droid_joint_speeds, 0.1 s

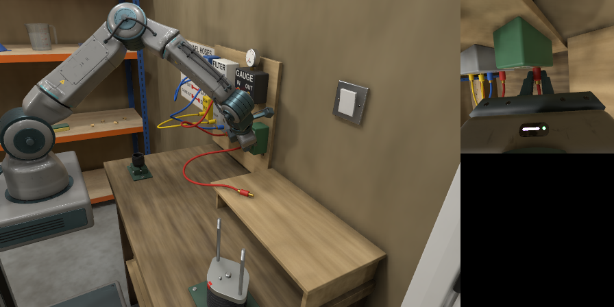R joints -6 44 -44 96 79 67 -64, 654 -123 171, 45 44 -78, -2 -86 -51, 15. Torso joints 516. Camera 126 -888 582, 47 77 -43, 86 -51 5

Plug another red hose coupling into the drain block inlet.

[0.00, 0.00, 0.00, 0.00, 0.00, 0.00, 0.00, 1.00, 0.000]
